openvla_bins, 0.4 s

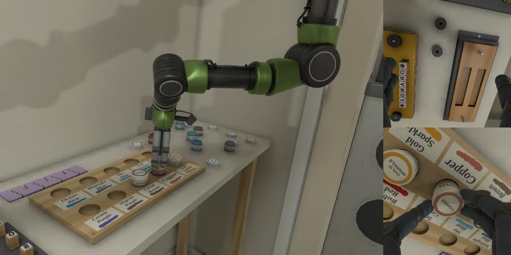R -88 80 756, -13 96 26, 13 27 -95, 33, tips 0 -25 144, 12 25 147, -12 24 146. L -480 160 219, 2 94 34, 87 16 -47, 126, tips 0 75 145, 12 -74 147, -12 -74 147. Base. Camera 378, 8 -95 -31

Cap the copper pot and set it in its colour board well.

127 138 132 127 127 131 35 128 128 128 128 128 128 128 128 128 128 128 128 128 128 128 255 128 128 128 128 128 128 128 128 128 128 128 128
